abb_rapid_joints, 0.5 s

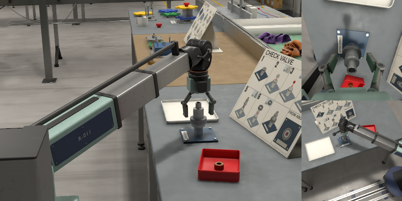R joints 41 100 163 163 0 -100 130, 630 -512 87, 0 0 -100, 15 -99 0, 80. Torso joints 590. Base. Camera -1020 -263 673, 95 -5 -31, -6 -100 -2
MoveAbsJ [41.4,99.9,162.6,162.6,-0.1,-100.0,130.1], vmax, fine, tool0;
g_MoveTo 80.0;
Set_torso [589.6];
Set_base [0.0,0.0,0.0];

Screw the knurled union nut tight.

MoveAbsJ [39.5,107.2,163.6,163.6,-0.1,-107.3,131.9], vmax, fine, tool0;
